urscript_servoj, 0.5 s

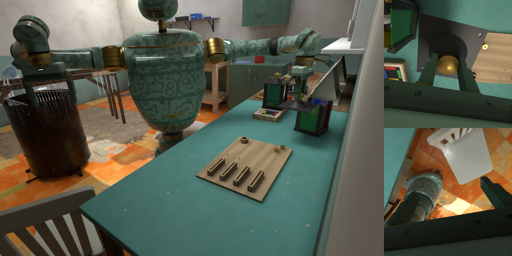R joints 116 77 -87 112 152 -135 88, 403 -395 293, 0 0 -100, 0 -100 0, 110. L joints 133 90 -117 104 132 -120 89, 386 513 214, 0 0 -100, 57 -82 0, 35. Torso joints 305. Base. Camera 1161 -57 477, -90 14 -41, 17 98 -6
servoj([2.0167, 1.3417, -1.5184, 1.9620, 2.6561, -2.3645, 1.5367]) # right
rq_move(0) # right
servoj([2.3134, 1.5751, -2.0380, 1.8148, 2.3102, -2.0862, 1.5552]) # left
rq_move(174) # left
set_torso([0.305])
set_base([0.000, 0.000, 0.0000])

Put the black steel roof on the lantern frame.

servoj([2.0905, 1.3419, -1.5955, 1.9621, 2.6525, -2.3433, 1.5192]) # right
servoj([2.4426, 1.7370, -1.9683, 1.6108, 2.3895, -2.4180, 1.3393]) # left
rq_move(197) # left
set_torso([0.303])
set_base([0.000, 0.000, -0.0003])
